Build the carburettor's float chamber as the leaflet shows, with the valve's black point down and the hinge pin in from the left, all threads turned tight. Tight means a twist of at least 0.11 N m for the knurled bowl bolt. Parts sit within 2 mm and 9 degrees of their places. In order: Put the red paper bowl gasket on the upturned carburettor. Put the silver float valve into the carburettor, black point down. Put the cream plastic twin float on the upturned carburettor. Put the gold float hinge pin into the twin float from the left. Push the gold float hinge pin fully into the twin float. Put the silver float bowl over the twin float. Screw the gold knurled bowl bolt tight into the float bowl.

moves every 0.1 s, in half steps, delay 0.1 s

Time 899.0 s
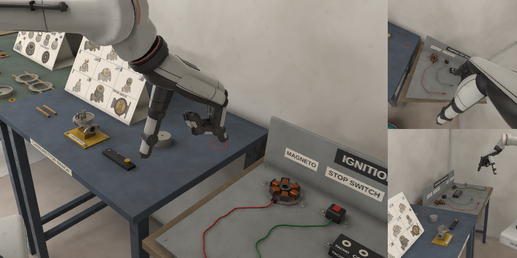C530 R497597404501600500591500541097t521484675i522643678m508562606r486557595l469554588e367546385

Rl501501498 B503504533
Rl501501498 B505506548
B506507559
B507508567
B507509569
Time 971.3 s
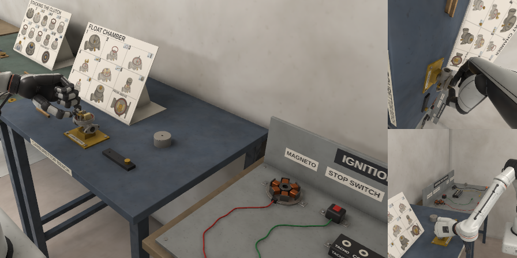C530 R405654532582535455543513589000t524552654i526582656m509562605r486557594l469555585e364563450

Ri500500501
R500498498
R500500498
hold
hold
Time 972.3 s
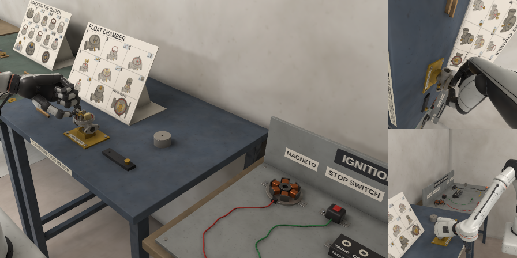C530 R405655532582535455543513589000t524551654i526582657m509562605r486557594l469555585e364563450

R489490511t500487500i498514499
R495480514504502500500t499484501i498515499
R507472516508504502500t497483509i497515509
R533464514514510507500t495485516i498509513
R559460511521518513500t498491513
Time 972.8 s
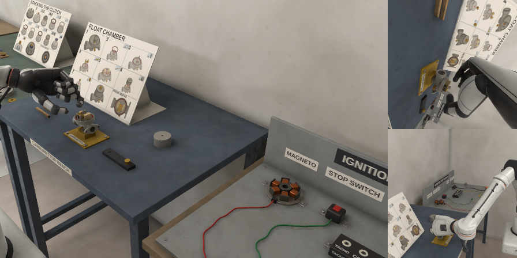C530 R404650536581538455545510589031t522530660i522604663m509562605r486557594l469555585e364563451

R584464504529526519500t499497506i500504506
R600472499535532520500t500498502
R606484493539536522500t499500500
R602496489541540522500t501501499
R595504485541542520500t502500500
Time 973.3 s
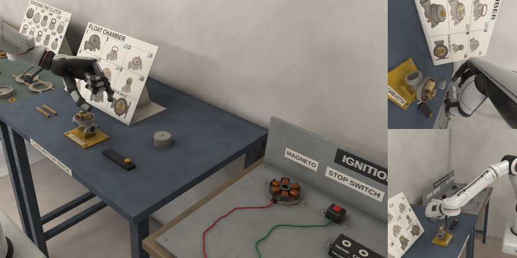C530 R428645536557565450568496573040t520524671i522609671m509562605r486557594l469555585e375559447

R589508485541544516500
R587512484541544516500
R587516482541544516500
R587516482541546514500
R585514482539546512500
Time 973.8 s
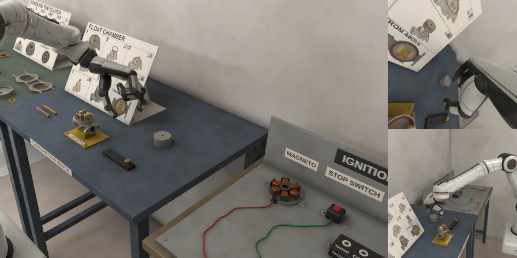C530 R448650533527588460591489539041t522523671i522609671m509562605r486557594l469555585e387558446

R585516480539546512500
R585518478539546510500
R577522478534542508500
R565524481530536506500
R547524486522528505500
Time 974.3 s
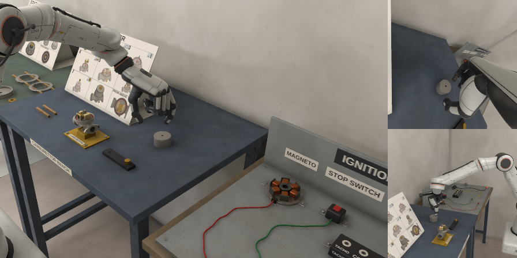C530 R471657529503599490599496490041t522523671i522609671m509562605r486557594l469555585e397559444

R531522488516520503500
R516518493508510500500
R504512496
R500506498
hold
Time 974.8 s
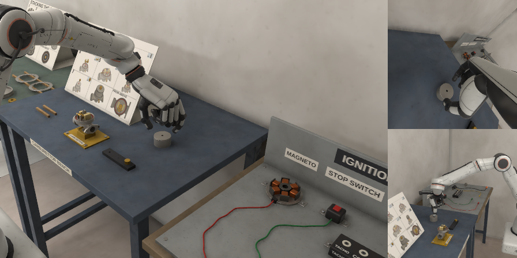C530 R477662528500600499597500477041t522523671i522609671m509562605r486557594l469555585e401560444

R500498496500500500500
hold
hold
R500498498
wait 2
R500502498
R500508500
R500516500
R502522500502500500500
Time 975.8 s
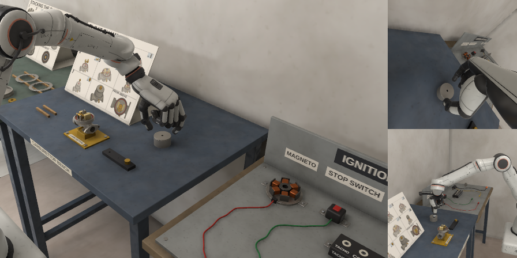C530 R477663528500600499597499477041t522523671i522609671m509562605r486557594l469555585e402561445

R502526500
R500528498
R500528496
R500524498
R500514498
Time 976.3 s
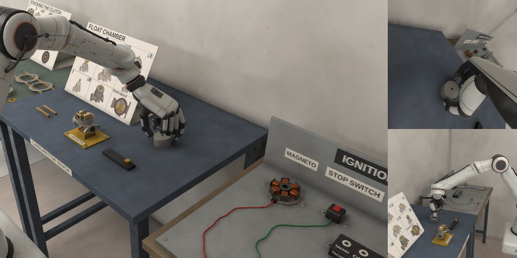C530 R477671529500600500597500477041t522523671i522609671m509562605r486557594l469555585e403563447

R500506498
hold
R500500498
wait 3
Rt500504493i501495491
Rt501510484i500495491
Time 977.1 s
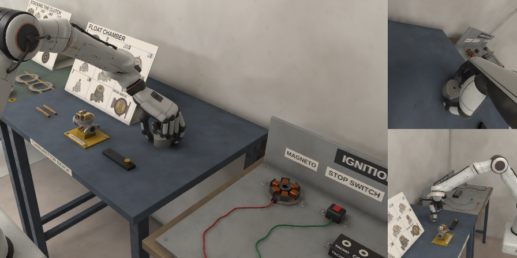C530 R478673529500600500597500477041t522523671i522609671m509562605r486557594l469555585e403563448

Rt500504491i501496491
Rt500501498i499500500
Rt499498507i500496501m500500499r500500499l501501499
Rt499503505i500493501m500499495r500500496l501501496
Rt500505502i501492499
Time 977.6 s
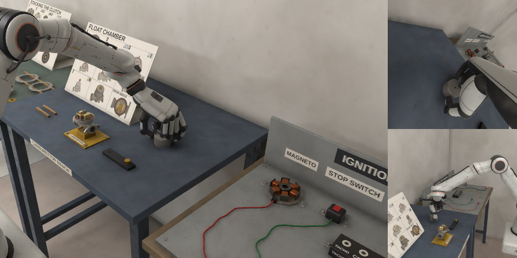C530 R478673529500600500597500477034t522529661i522606663m509562605r486557594l469555585e403563448

Rt501507499m500500495r500500496l501501496
Rt501508496i501494496m500500495r500500496l501501496
Ri501494497r500500496
R500496496t500507497m500500496r500501496l500501497
R500490496m500500496r500501496l500501497
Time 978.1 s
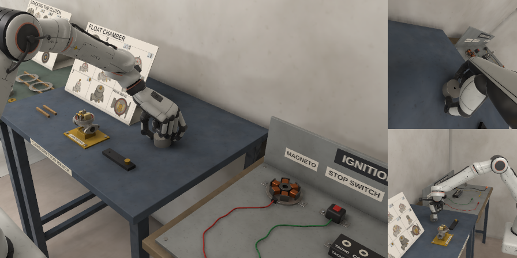C530 R478673529500600500597500477032t522529664i522603662m509561597r486557587l470557578e403563448

R500484498
R500480498m500501496r499501496l500501497
R500480498
R500480498
R500484498m500502498r500502498l500501499
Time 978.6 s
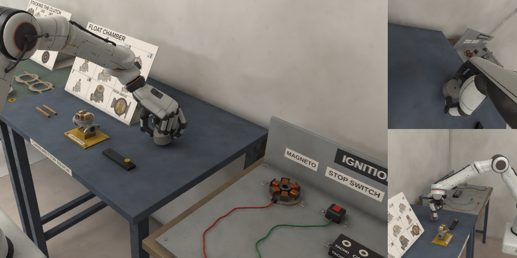C530 R477670529500600500597500477032t522529663i522603662m509562591r486559581l469559574e403562447

R500490498
R500494498
hold
hold
hold
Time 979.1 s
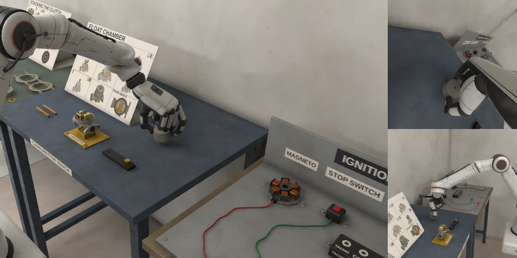C530 R477668529500600500597500477033t522529663i522603662m509564589r486560580l469560573e402562446

R496494498500498502500
R488488499
R472476501500494500500
R452468504498490500500
R428458508498486502500
R412456510498484502500
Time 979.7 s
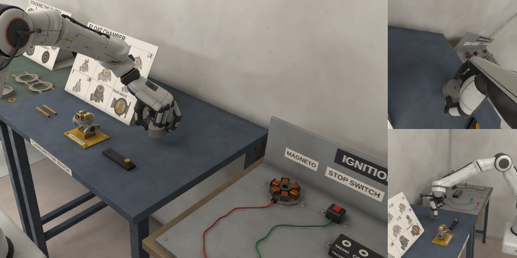C530 R471663530500600499598500482033t522529663i522603662m509564589r486560580l469560573e399559444

R400452511498480502500
R394450509498478504500
R392450509498476504500
R390452510498474504500
R390456508500472502500
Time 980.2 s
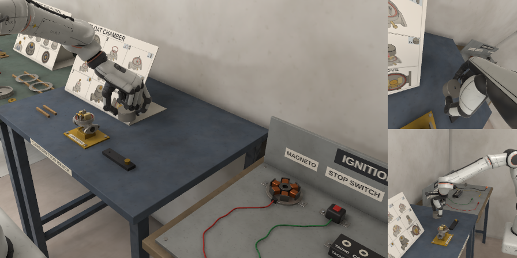C530 R445651533499600498600501501033t522529663i522603662m509564589r486560580l469560573e388553434

R390460506500472502500
R400472503500474502500
R414486504500476502500
R438502501498480502500
R458508500498486502500
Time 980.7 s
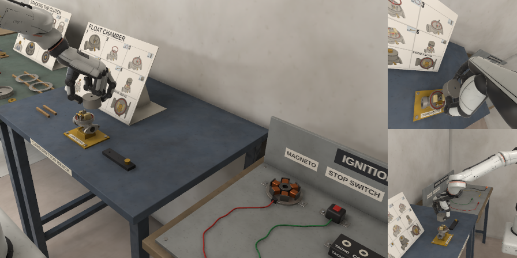C530 R417643535501600498597500525033t522529663i522603662m509564589r486560580l469560572e381549425

R478512499500492502500
R492510498
R500506498
hold
hold
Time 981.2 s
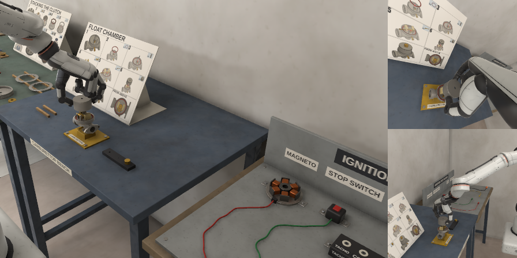C530 R411646536500600497595500532033t522529663i522603662m509564589r486560580l469560572e380548424

hold
hold
R500502498498500500500
R500508500498500498500
R500516500
R500522500498500496500
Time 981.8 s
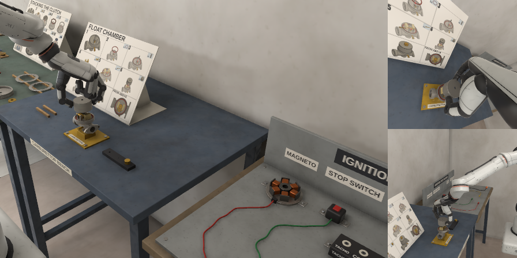C530 R411647536501600496595500532033t522529663i522603662m509564589r486560580l469560572e380549425

R500524498
R500522498
R500514498
R500506498
Rt502507499i501495499r499501499
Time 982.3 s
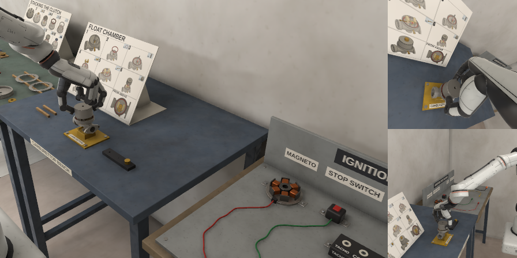C530 R411653536502600495595499532033t522529663i522603662m509564589r486560580l469560572e380550428

hold
hold
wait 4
R502500498
R502500496
R502502496
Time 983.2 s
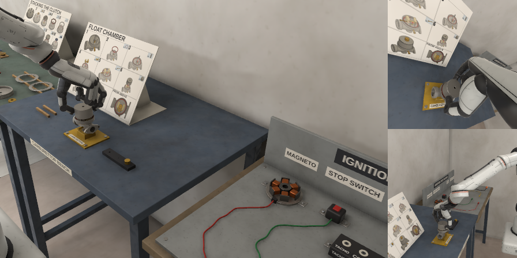C530 R411653536502600495595499532033t523529663i522603662m509564589r485561579l469560572e380550428

R500504496
R500506498
R500504498
R502504498
hold
